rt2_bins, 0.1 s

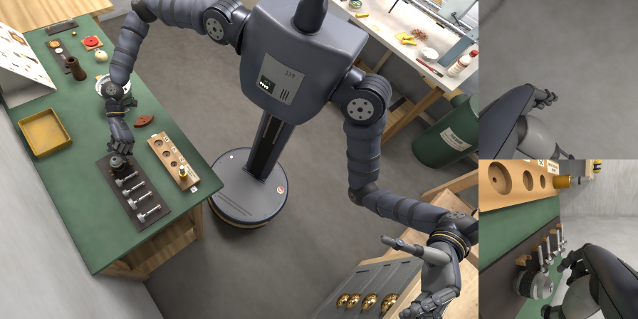R 485 -380 88, 72 -3 -69, 3 100 0, 37, tips 15 11 124, 15 83 126, 6 44 74, -10 40 66, -22 39 59. L 442 418 512, 53 -84 4, -82 -53 -23, 96, tips 15 12 123, 21 -106 124, 4 -106 125, -13 -107 122, -28 -104 102. Base. Camera 657 160 962, -44 -18 -88, -56 82 12

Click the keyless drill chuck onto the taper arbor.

0 130 128 122 128 128 128 157 128 128 128 128 128 128 128 128 128 128 128 128 128 128 128 128 128 128 128 128 128 0 128 128 128 128 128 128 128 128 128 128 128 128 128 128 128 128 128 128
